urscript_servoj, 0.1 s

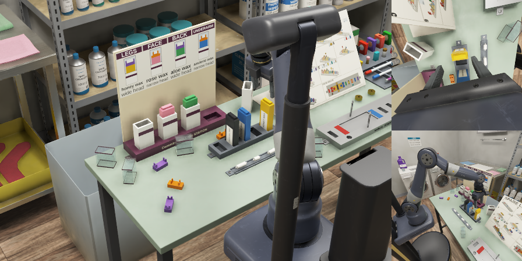R joints 27 36 73 -9 65 58, 509 -267 177, 2 -17 -99, -99 -13 0, 70. Torso joints 510. Base. Camera -764 875 1245, 67 -45 -59, -57 -82 -2
servoj([0.4787, 0.6335, 1.2725, -0.1510, 1.1415, 1.0189])
rq_move(92)
set_torso([0.510])
set_base([0.000, 0.000, 0.0000])

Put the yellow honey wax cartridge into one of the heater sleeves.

servoj([0.4990, 0.6466, 1.2790, -0.1602, 1.1351, 1.1087])
set_base([0.000, 0.000, -0.0002])
